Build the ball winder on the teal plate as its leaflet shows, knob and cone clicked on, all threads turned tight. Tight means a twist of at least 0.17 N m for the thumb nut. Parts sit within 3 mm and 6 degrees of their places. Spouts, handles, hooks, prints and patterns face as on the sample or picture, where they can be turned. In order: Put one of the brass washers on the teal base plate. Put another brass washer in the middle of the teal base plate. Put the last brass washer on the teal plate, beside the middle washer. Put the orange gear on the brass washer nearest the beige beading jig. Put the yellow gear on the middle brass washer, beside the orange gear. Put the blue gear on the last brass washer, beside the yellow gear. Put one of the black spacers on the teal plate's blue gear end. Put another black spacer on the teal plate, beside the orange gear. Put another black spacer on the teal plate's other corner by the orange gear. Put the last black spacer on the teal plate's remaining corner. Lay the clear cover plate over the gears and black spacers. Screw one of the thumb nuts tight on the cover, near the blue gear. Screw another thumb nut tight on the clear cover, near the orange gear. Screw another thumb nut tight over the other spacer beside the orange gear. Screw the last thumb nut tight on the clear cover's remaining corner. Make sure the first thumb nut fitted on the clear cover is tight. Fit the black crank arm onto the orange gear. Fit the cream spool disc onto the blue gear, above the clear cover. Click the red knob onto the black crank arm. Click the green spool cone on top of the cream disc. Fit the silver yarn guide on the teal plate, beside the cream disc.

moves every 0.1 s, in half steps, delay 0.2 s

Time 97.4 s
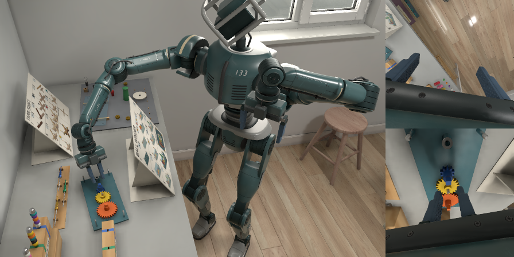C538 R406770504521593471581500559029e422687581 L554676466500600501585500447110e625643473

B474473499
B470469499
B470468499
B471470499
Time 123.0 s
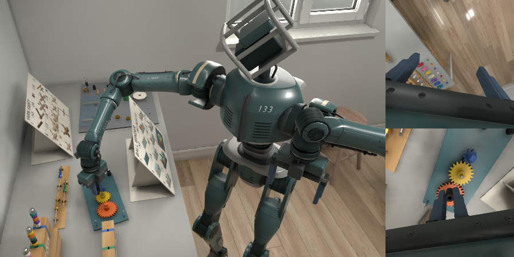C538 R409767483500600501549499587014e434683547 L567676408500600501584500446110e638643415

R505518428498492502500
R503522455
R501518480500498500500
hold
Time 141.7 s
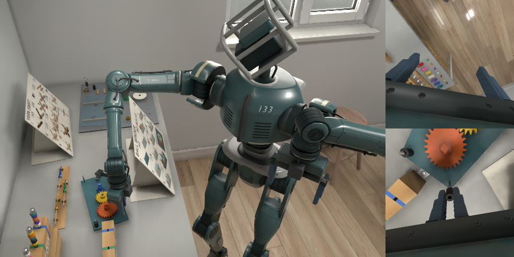C538 R435774471500600501525499597014e434673530 L567676408500600501584500446110e638644415

R500512498e498516502
R500510500e501514504
R500512500e501518504
R500510500e500516502
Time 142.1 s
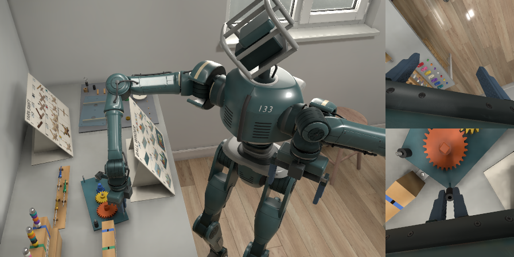C538 R435776471500600501526499597014e434677531 L567676408500600501584500446110e638643415

R500510500e500514502
R500512500e500514502
R500500500e500500500 L500500500
hold
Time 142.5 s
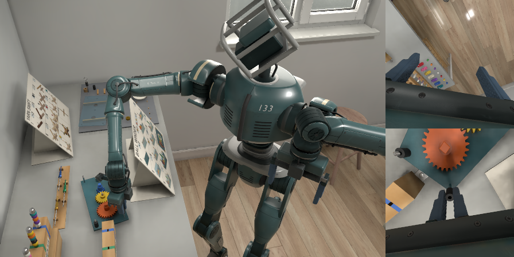C538 R435777472500600501525499597014e434679532 L567676408500600500584500446110e638643415

L498498498
hold
hold
hold
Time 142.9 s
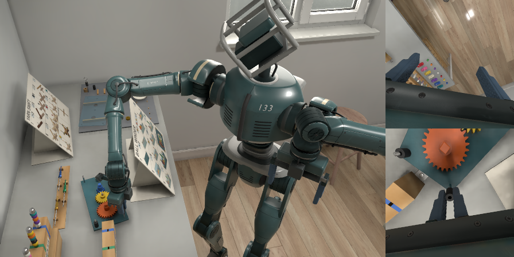C538 R435777472500600501525499597014e434679532 L567676408500600501584500446110e638643415

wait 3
R500504500
R500508500
R500512500
R500516500
R500502500
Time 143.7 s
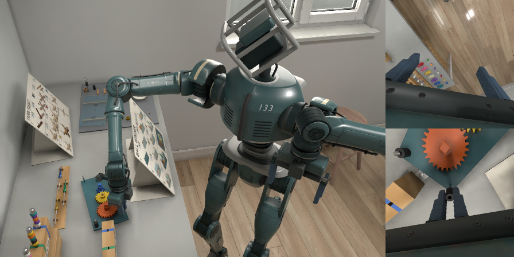C538 R435777472500600501526499597014e434679532 L567675408500600500584500446110e638643415

hold
hold
hold
hold
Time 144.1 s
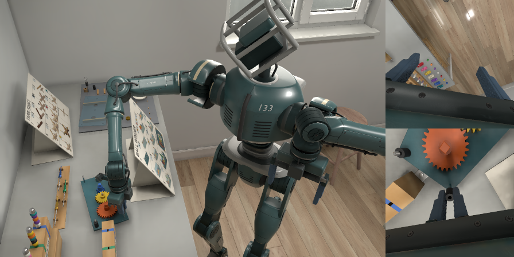C538 R435777472500600501525499597014e434679532 L567676408500600501584500446110e638643415

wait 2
R500500500
R500502500
R500506500
R500510500
R500514500
R500502500
hold
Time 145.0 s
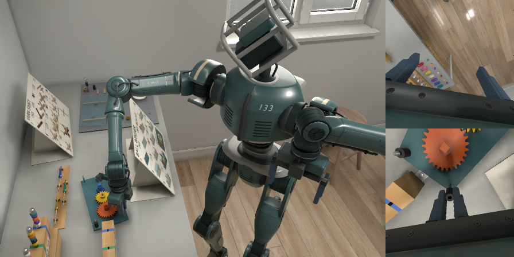C538 R435777472500600501526499597014e434679532 L567675408500600500584500446110e638643415

hold
hold
hold
hold
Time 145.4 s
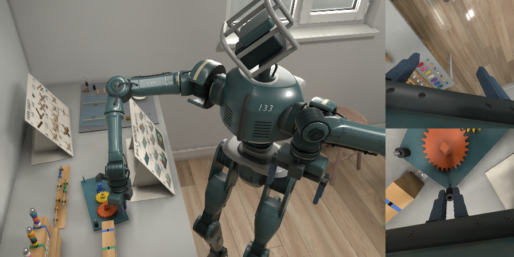C538 R435777472500600501525499597014e434679532 L567676408500600501584500446110e638643415

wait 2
R500500500
R500504500
R500508500
R500512500
R500516500
R500502500
hold
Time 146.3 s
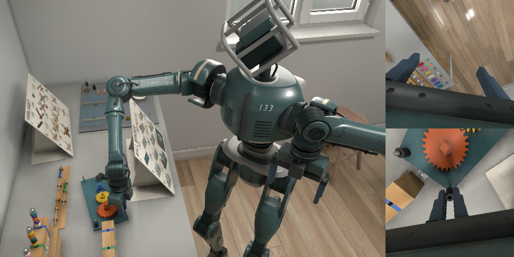C538 R435777472500600501526499597014e434680532 L567675408500600500584500446110e638643415

hold
hold
hold
hold
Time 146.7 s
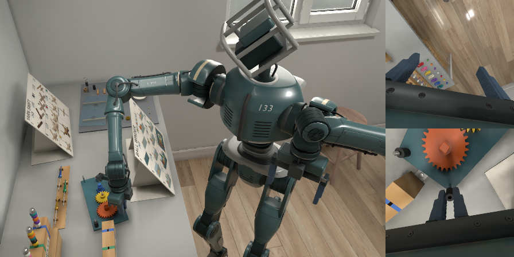C538 R435777472500600501525499597014e434680532 L567676408500600501584500446110e638643415

hold
R502504500
R502506500
hold
R500506500500500498500
R502508500
hold
R502506502
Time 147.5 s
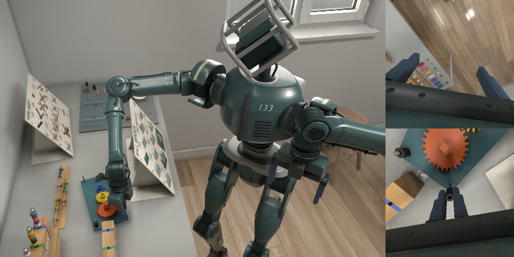C538 R435777472500600501525499597014e434680532 L567675408500600501584500446110e638643415

R502506500
R504506499
R504506497
R502508498
R500506498
hold
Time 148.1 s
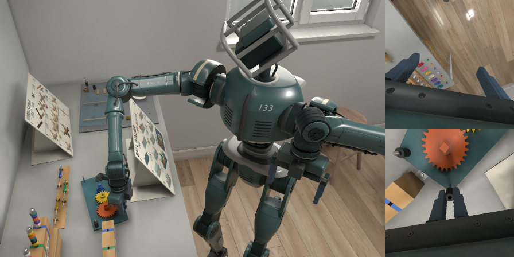C538 R435777472500600501526499597014e434680532 L567675408500600501584500446110e638643415

hold
R500506500
R498506502
R500506502
hold
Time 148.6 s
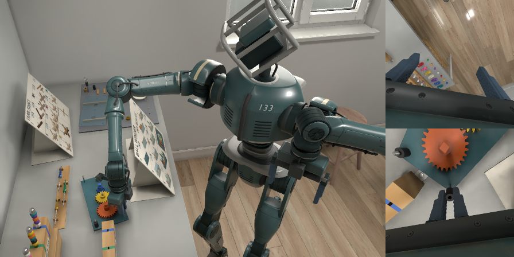C538 R435777472500600501526499597014e434680532 L567675408500600501584500446110e638643415

R503508504
hold
R505506503
R507506503
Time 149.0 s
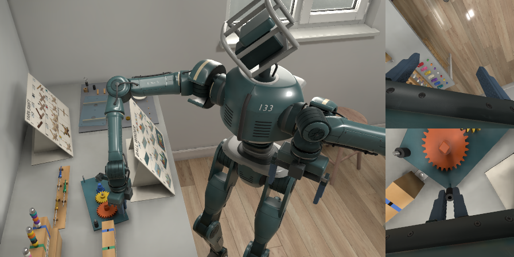C538 R435777472500600500526500597014e434680533 L567676408500600501584500446110e638643415

R506508501
hold
R508508499
hold
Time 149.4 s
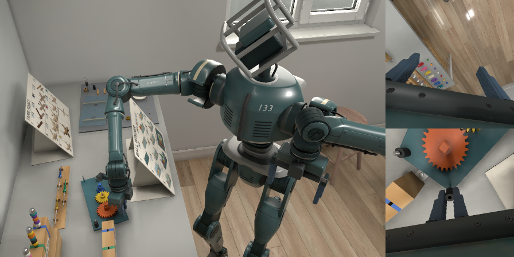C538 R435777472500600500526500597014e434680533 L567676408500600501584500446110e638643415

R508508497
R505506495
hold
R505506493
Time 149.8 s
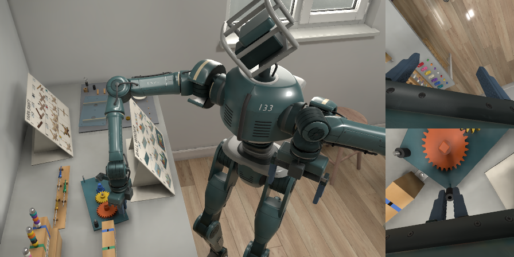C538 R435777472499600501526499597014e434680532 L567675408500600500584500446110e638643415

R503506491
R501506494
R499506492
hold
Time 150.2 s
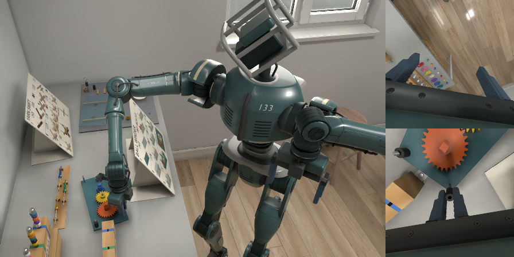C538 R435777472500600502526498597014e434680532 L567675408500600500584500446110e638643415

R497504494
R495504495
R495504497
R496504499
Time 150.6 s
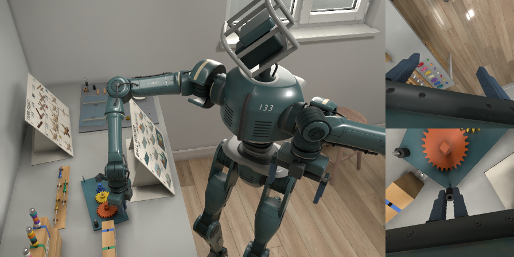C538 R435777472501600502526498597014e434680532 L567675408500600500584500446110e638643415

R496506501
R494506503
R496506503
R499506506
